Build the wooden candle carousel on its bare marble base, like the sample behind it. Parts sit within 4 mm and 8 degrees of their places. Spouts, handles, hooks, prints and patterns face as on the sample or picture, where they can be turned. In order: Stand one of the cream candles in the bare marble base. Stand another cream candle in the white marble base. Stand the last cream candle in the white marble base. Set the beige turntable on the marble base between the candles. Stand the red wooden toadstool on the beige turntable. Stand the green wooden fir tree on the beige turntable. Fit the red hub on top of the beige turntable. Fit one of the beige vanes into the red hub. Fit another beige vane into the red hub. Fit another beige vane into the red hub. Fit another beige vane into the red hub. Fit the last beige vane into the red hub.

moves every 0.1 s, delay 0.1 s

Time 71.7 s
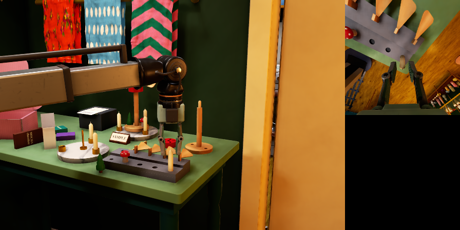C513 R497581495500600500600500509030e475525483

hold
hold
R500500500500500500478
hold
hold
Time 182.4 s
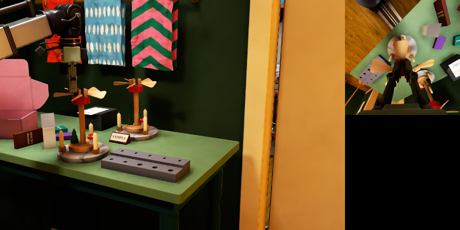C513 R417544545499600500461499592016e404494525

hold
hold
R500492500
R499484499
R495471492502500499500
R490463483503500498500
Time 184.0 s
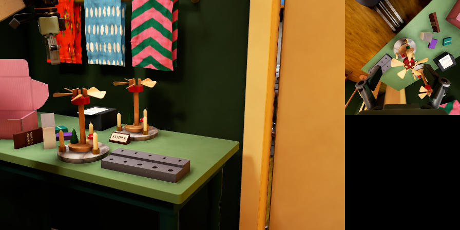C513 R408521531505599509461493592096e393476507

hold
hold
hold
hold
hold
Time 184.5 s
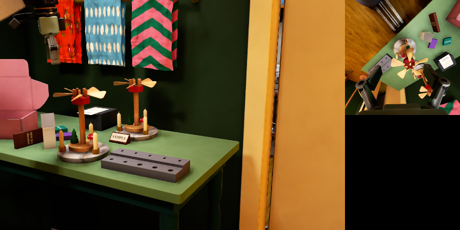C513 R408521531505599509461493592096e393476507

hold
hold
hold
hold
hold
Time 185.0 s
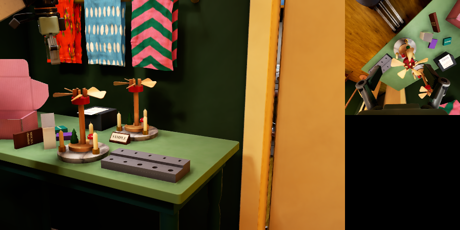C513 R408521531505599509461493592096e393476507

done
